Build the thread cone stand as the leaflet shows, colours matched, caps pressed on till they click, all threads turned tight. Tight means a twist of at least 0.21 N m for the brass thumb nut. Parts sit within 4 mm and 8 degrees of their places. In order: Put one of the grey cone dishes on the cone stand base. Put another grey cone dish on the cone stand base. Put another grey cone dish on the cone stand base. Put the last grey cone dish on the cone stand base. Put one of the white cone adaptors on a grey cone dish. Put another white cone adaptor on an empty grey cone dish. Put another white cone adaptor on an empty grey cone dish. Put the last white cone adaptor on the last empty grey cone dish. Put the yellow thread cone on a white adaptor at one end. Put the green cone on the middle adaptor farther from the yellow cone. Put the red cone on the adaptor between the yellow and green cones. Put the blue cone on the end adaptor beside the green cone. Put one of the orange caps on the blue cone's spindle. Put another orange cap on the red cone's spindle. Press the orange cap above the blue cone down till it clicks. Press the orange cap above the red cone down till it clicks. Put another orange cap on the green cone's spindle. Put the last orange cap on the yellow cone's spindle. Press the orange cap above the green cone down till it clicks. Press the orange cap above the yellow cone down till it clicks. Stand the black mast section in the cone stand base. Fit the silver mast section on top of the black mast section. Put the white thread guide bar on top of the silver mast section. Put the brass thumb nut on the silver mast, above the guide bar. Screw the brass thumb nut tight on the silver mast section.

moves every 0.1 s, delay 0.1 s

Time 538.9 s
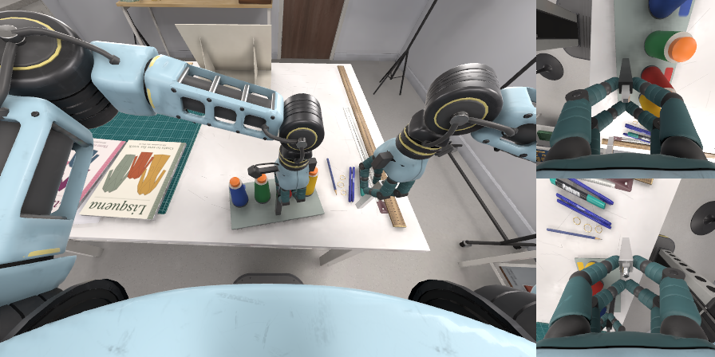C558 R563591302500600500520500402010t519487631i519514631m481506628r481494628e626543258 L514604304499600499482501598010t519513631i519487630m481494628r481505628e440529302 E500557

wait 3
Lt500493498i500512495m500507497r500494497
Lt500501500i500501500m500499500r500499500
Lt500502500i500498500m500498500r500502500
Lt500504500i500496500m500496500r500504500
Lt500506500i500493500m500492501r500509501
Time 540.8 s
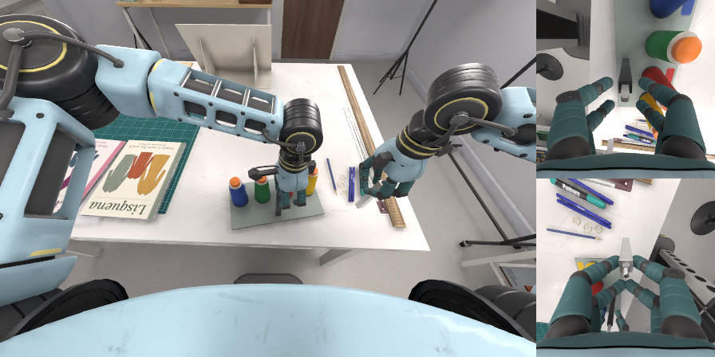C558 R563591302500600500520500402010t519487631i519514631m481506628r481494628e626543258 L514605304499600499482501598033t519525631i519476631m481476631r481524631e441530302 E500557

L499489499
R499497499 L498476499t500501500i500498500m500498500r500502500
R497484499 L492460499500502500500
R492471499 L483451499500508500500t500501500i500499500m500499500
R472462499 L467458498500524500500
R451462499 L453472498500541500500
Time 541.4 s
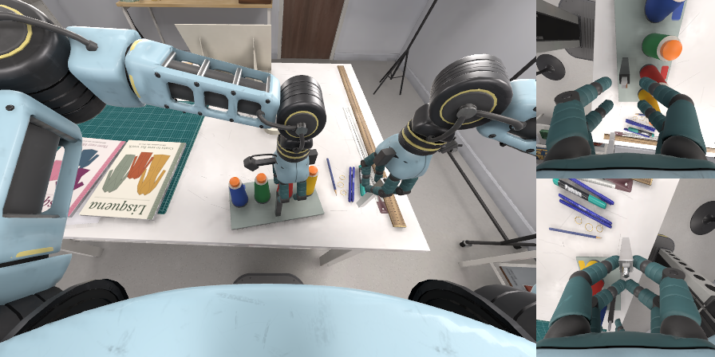C558 R563587302499600500520500402010t519487631i519514631m481506628r481494628e625542259 L512594304499600499485500599035t519525631i519474631m481474631r481526631e437525301 E500557

R433466500500501499500e462464555 L440487498500553500500
R424472500e452463556 L432495498500558500500
R420475499e443463553 L429499497500560500500
R420477498500501500500e437467547 L429500496500561501500
R421477498500502501500e433470540 L429500496500561501500
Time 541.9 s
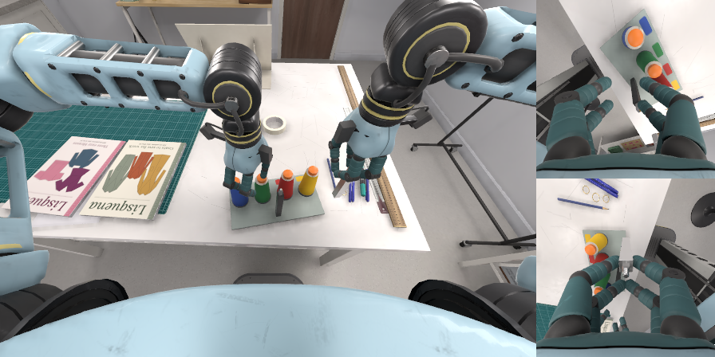C558 R538573303501600500520500402010t519487631i519514631m481506628r481494628e610528280 L489586304500600500552500585035t519526631i519474631m481474631r481526631e413528294 E500557

R424478498e432474532 L429500496500560501500
R435482499 L428501497500560501500
R449486499500501501500 L429501497500560501500
R469492499 L430501496500560501500
L435502496500557501500
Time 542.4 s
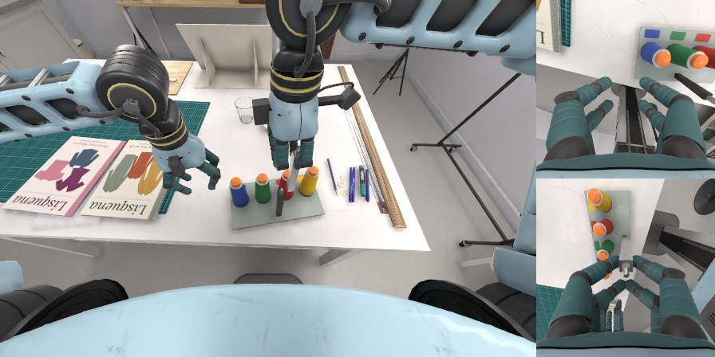C558 R509565303501600499518499402010t519487631i519514631m481506628r481494628e584518293 L460587303501600500599499514035t519526631i519474631m481474631r481526631e389538276 E500557

L451509497500543501500
L469515497500528501500
L486514498500514501500
L495508499
hold
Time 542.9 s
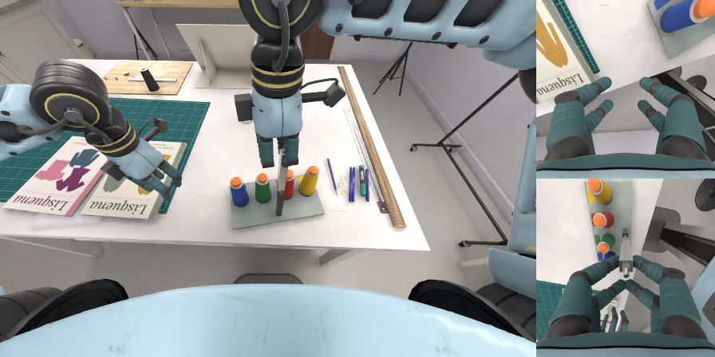C558 R505564303501600499517499402010t519487631i519514631m481506628r481494628e580517294 L440591302501600500590499457035t519526631i519474631m481474631r481526631e378545258 E500557

hold
hold
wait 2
R502499499 L502499499
R503499499 L503499500
hold
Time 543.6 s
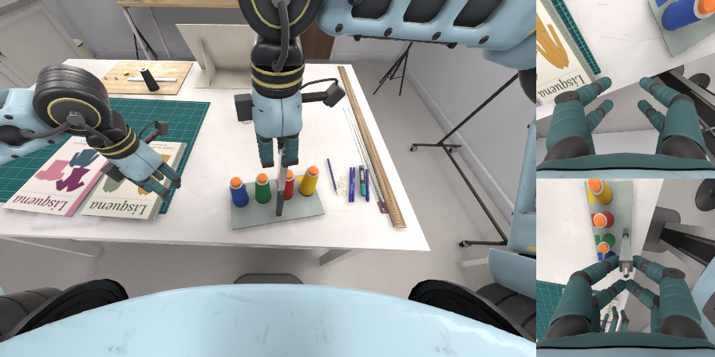C558 R505564303501600499517499402010t519487631i519514631m481506628r481494628e580517294 L440591302500600500590500456035t519526631i519474631m481474631r481526631e378545258 E500557

L503500499
hold
hold
hold
R502504499
R503508499
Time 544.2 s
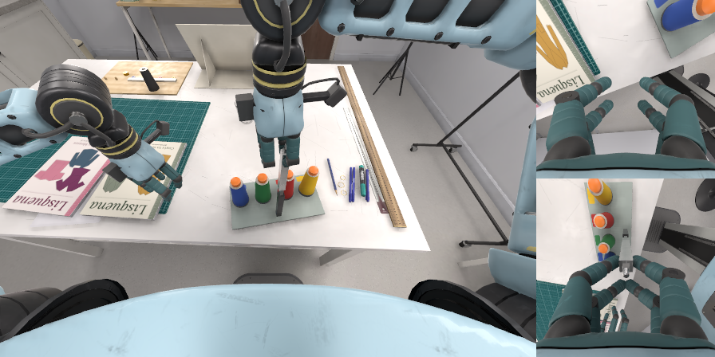C558 R505564303501600499517499402010t519487631i519514631m481506628r481494628e581517294 L441592303500600500590500456035t519526631i519474631m481474631r481526631e379545259 E500557

R503512499
R503513499 L501499499
R502516499
R501516499
R501512498
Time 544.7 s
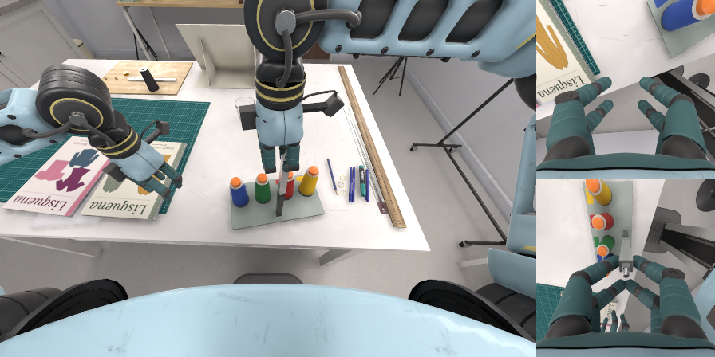C558 R506569303501600499517499402010t519487631i519514631m481506628r481494628e582519294 L441591303500600500590500456035t519526631i519474631m481474631r481526631e378545259 E500557

hold
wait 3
Rt500505499i500491497m500497499r500503499
Rt500499500i500499500m500499500r500499500
Rt500498500i500502500m500502500r500498500
Rt500496500i500504500m500504500r500496500
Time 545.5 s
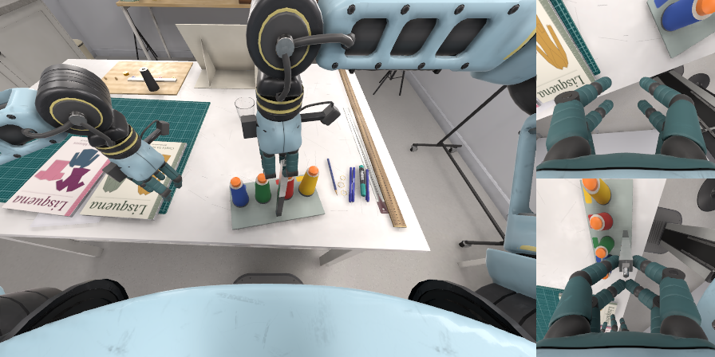C558 R506572303501600499517499402012t519486632i519515632m481506629r481493628e582520295 L441591303500600500590500457035t519526631i519474631m481474631r481526631e378545259 E500557

Rt500492499i500508499m500510501r500492501
Rt500493499m500511502r500490502
Rt500496500i500503500m500510502r500491502
hold
Rt500501500i500499500m500504501r500496501
